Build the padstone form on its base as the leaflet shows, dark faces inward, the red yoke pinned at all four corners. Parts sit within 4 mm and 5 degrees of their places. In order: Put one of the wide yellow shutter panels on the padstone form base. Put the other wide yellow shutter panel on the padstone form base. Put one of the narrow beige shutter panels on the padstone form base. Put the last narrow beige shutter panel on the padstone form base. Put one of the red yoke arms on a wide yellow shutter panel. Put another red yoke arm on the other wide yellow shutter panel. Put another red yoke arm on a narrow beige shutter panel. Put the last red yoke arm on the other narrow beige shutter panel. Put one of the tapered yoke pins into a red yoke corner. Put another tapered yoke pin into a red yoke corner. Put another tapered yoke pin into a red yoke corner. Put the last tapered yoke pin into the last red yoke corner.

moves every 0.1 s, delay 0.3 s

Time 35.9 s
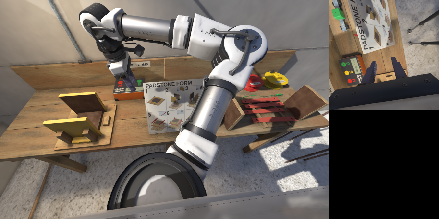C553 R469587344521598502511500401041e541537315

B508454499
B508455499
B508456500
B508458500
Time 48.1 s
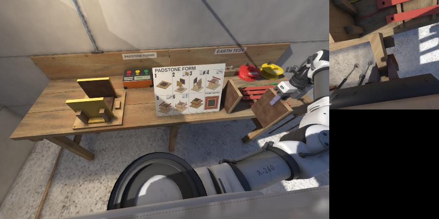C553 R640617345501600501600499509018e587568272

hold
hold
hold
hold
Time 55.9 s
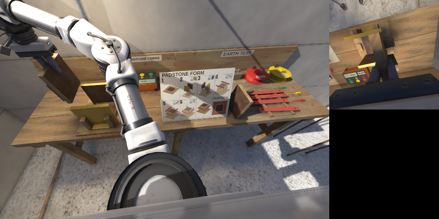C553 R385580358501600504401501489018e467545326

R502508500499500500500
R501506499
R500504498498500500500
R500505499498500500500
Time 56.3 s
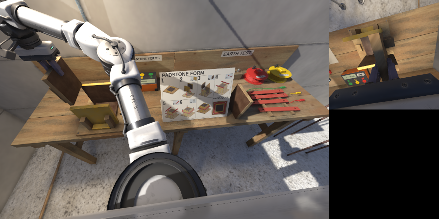C553 R386584357500600504401501489018e469547328

R500506501497500500500
R500507503497500500500
R500506503497500500500
R500503501
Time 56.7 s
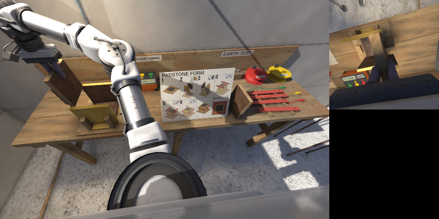C553 R386586357501600502401501489018e469548328

hold
hold
hold
R500505500
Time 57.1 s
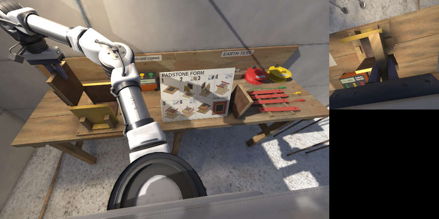C553 R386589358501600499401501489018e469550328

R500514500
R500525500
R500533500
R500540500
R500543500
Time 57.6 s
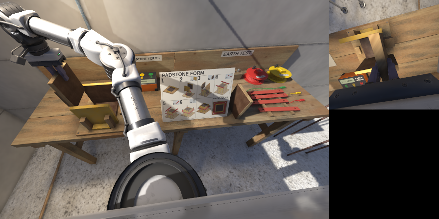C553 R386593358501600499401501489018e469553330

R500542500
R500538500
R501530500
R500521499
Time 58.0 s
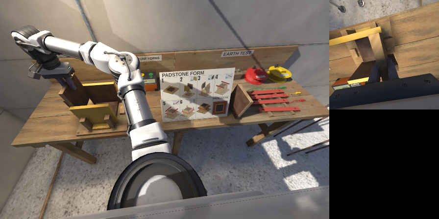C553 R386608358501600499401500489018e471559332

R501516500
R500515500
R500513500
R500510499
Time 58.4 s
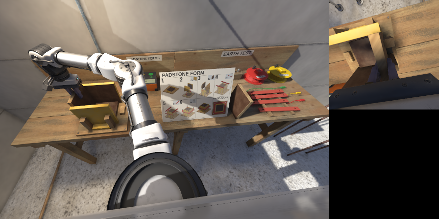C553 R386621358500600499401500489018e473566333

R500505499
hold
hold
R500502500501500500534
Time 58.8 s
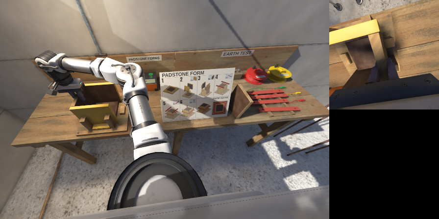C553 R386627358500600499401500488018e473569334

hold
hold
hold
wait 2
R500500500500500500500
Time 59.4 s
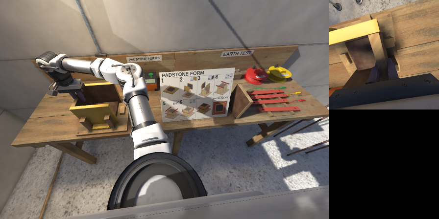C553 R386627358500600499401500489018e473569334

hold
R500496500
R501488500
R503477500
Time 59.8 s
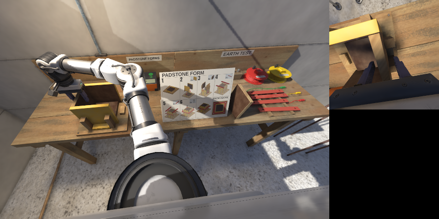C553 R386628358500600499401500488052e473569334

R506467499
R515459499500502500500
R527457500501507500500
R541462502502515500500
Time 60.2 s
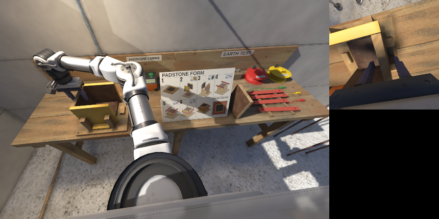C553 R386623358500600499401500488052e473567334

R552473502503524500500
R561486502503529500500
R567496502503529501500
R570501503503528501500
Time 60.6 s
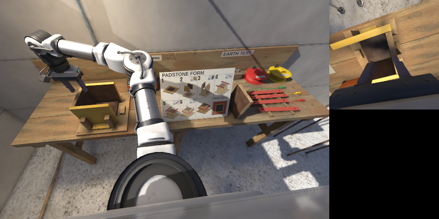C553 R396607358500600501400500499052e484558335

R571504503503528502500
R570505503503528502500
R570504503503528502500
R570503503503527503500
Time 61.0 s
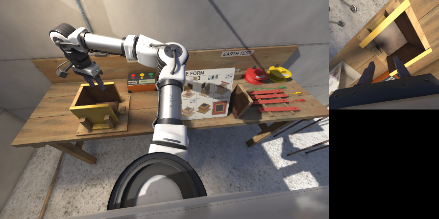C553 R423603359500600506408497538052e511553334

R570503503503527503500
R570504503502527503500
R570504503502527504500
R570504502503527504500
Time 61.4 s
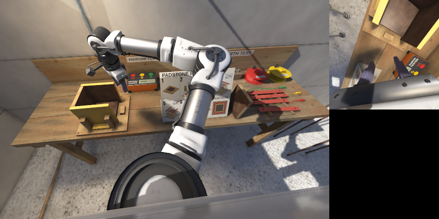C553 R452605360499599512430491571052e539551325

R570503502503527504500
R570503502503527505500
R570503502503527505500
R570503503503527506500
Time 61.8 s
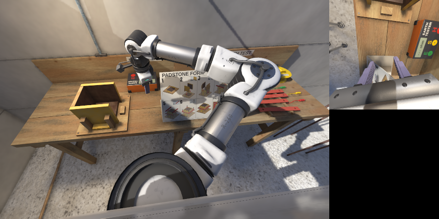C553 R481606361498599516463484591052e562552309

R570503502503526506500
R570504502503526506500
R570504502503526506500
R570503503503527507500e515516461
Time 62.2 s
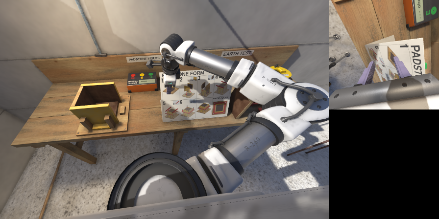C553 R510607362498598521502479598052e578555288

R570503503503527507500
R570503502503526508500
R570503502503526508500
R570503502503526508500
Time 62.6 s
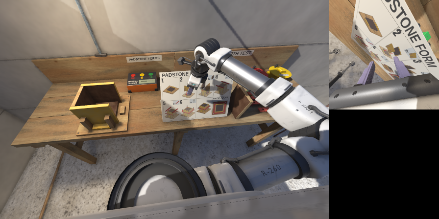C553 R539609363497596526540477589052e586561270

R570503502503526508500
R570503502503524508500
R569503502502522508500
R568504502502521508500
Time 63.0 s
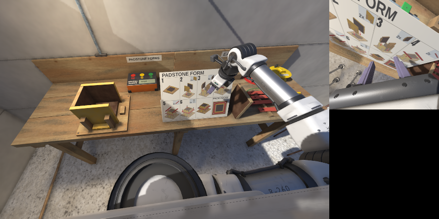C553 R568610364497595531572480566052e589566258

R565505502502520507500
R555506502502518507500
R541506502502517507500
R526507501502514505500
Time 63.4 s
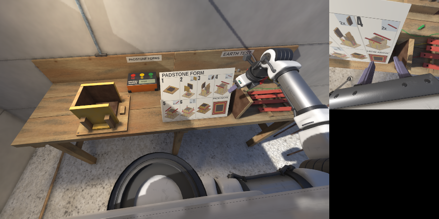C553 R596611365496593535592489538052e590570255

R514506501502509503500
R506504501501505502500
hold
hold
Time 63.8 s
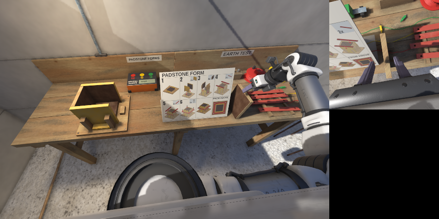C553 R615614366496592539599498515052e590573258

hold
hold
hold
R499500500
